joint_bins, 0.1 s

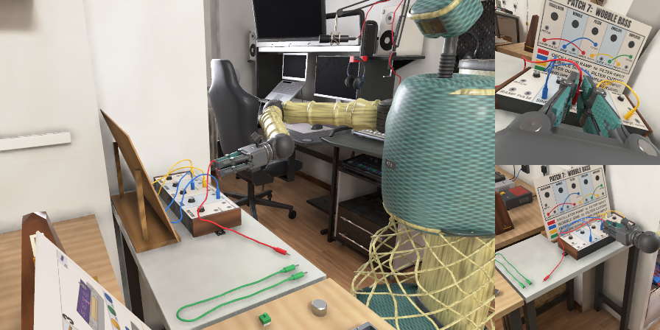R joints 87 45 86 128 2 63 89, 765 -10 123, 93 34 -16, 35 -94 1, 10. Torso joints 472. Base. Camera 846 1029 471, -15 -94 -31, -99 16 -1

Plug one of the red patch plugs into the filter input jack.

122 127 128 123 113 125 134 1 128 128 128 128
